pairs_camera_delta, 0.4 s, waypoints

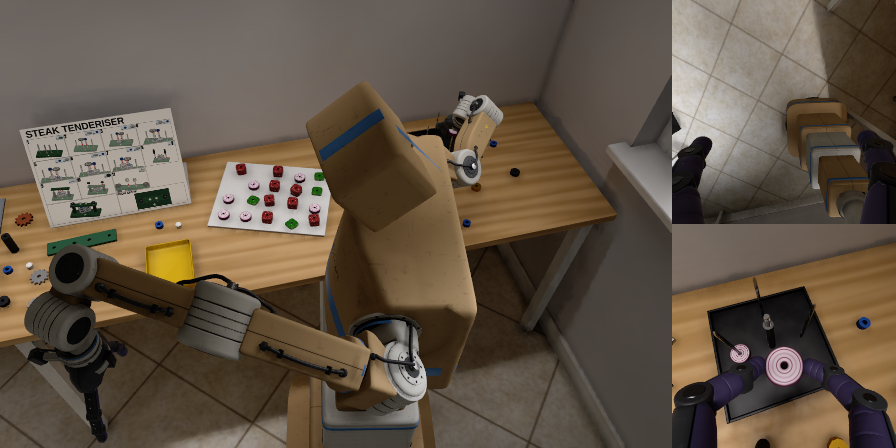R 376 -297 1786, 5 6 100, 100 8 -5, 31, tips 0 -24 146, 0 24 147. L -378 281 948, -1 64 77, -2 -77 64, 126, tips 0 75 146, 0 -74 147. Base. Camera 1336, 1 -64 -77

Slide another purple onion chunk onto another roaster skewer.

R: position x=-2 y=+49 z=+59 rotation rx=-0.2 ry=-0.1 rz=+0.0 grip=-15 thumb thumb_x=+0 thumb_y=+6 thumb_z=-2 index index_x=+0 index_y=-9 index_z=-2 | L: position x=+0 y=+0 z=+0 rotation rx=+0.0 ry=+0.1 rz=+0.0 | base forward=+0 left=+0 turn_left=+0.0
